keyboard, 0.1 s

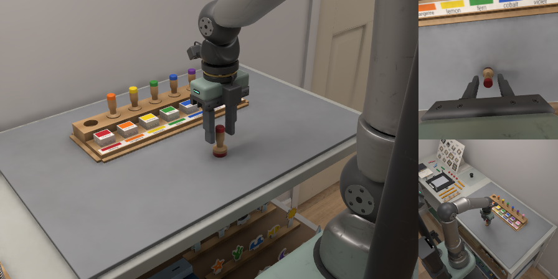R 16 451 784, 0 100 0, 77 0 63, 42. Camera 1371, -1 51 86, 100 1 0

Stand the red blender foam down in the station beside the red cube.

> x34
